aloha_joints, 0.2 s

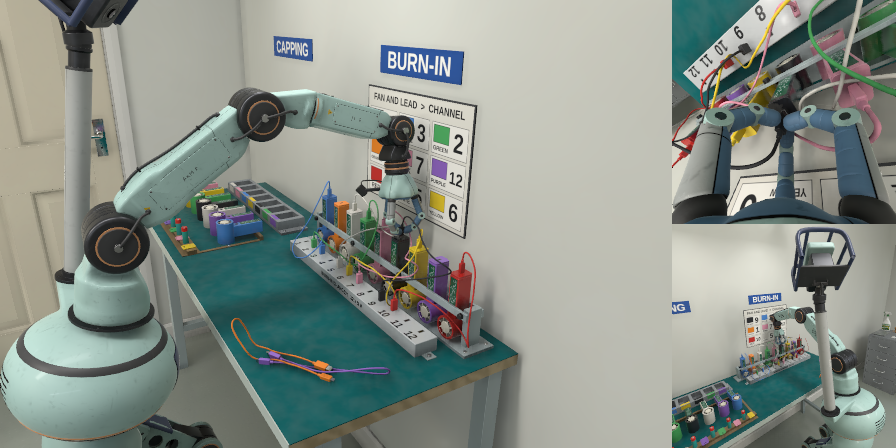R joints 3 39 59 -11 73 -29, 608 -77 173, -1 -18 -98, 87 49 -10, 7, tips 0 -13 133, 7 4 129, -9 9 134. Torso joints 208. Base. Camera -134 -1077 683, 45 81 -37, 87 -49 -1
[0.050, 0.678, 1.021, -0.184, 1.269, -0.514, 0.05, 0.000, -0.013, 0.133, 0.007, 0.004, 0.129, -0.009, 0.009, 0.134, 0.208, 0.000, 0.000, 0.000]

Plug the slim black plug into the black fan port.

[0.053, 0.680, 1.022, -0.161, 1.267, -0.524, 0.00, 0.000, -0.006, 0.129, 0.007, 0.004, 0.128, -0.001, 0.001, 0.128, 0.208, 0.000, 0.000, 0.000]
